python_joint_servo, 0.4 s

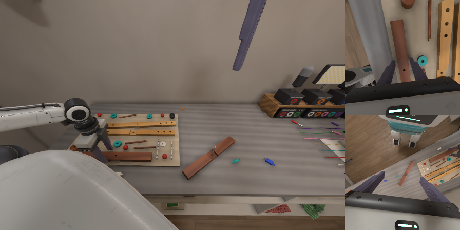R joints 149 2 -110 63 150 -105 59, 372 7 474, 0 0 -100, 0 100 0, 128. L joints 83 119 -102 133 80 -75 -40, 200 467 47, 0 0 -100, 82 58 0, 53. Torso joints 352. Base. Head 36 40. Camera 139 49 530, 62 44 -64, 58 -81 0
right.servo_j([2.604, 0.029, -1.916, 1.101, 2.610, -1.828, 1.023])
right.gripper.move(0.128)
left.servo_j([1.454, 2.081, -1.778, 2.319, 1.400, -1.307, -0.702])
left.gripper.move(0.053)
torso.move(0.352)
base.move(0.000, 0.000, 0.000)
head.move(0.620, 0.700)

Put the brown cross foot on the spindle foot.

left.servo_j([1.427, 2.048, -1.845, 2.296, 1.345, -1.227, -0.678])
